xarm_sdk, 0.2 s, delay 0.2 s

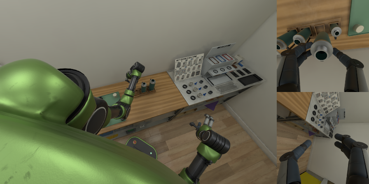R 460 -254 382, 89 -9 -45, 45 -4 89, 62, tips 0 -40 146, 12 39 147, -12 39 147. L 564 385 278, 18 7 -98, -53 85 -4, 46, tips 0 31 145, 12 -33 147, -12 -32 147. Base. Head 31 58. Camera 93 36 1008, 46 27 -85, 51 -86 0
right.set_servo_cartesian([460.3, -254.3, 382.4, 116.9, 0.1, 84.5])
right.set_gripper_position(416)
right.move_thumb(0.0, -39.9, 145.6)
right.move_index(11.5, 38.9, 146.7)
right.move_middle(-11.5, 38.9, 146.7)
left.set_servo_cartesian([564.4, 384.9, 278.3, -177.8, 10.7, -147.9])
left.set_gripper_position(313)
left.move_thumb(0.0, 31.1, 144.7)
left.move_index(11.5, -32.7, 146.6)
left.move_middle(-11.5, -32.1, 146.7)
base.move(0.0, 0.0, 0.0)
head.move(30.5, 57.6)

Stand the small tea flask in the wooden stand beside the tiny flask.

right.set_servo_cartesian([459.9, -254.3, 382.5, 116.9, 0.1, 84.5])
right.set_gripper_position(420)
right.move_thumb(0.0, -40.2, 145.7)
right.move_index(11.5, 39.3, 146.7)
right.move_middle(-11.5, 39.3, 146.7)
left.set_servo_cartesian([600.6, 373.5, 193.7, -179.3, 1.2, -136.1])
left.set_gripper_position(214)
left.move_thumb(0.0, 14.6, 140.5)
left.move_index(11.5, -17.8, 143.6)
left.move_middle(-11.5, -17.4, 143.7)
head.move(30.4, 57.6)
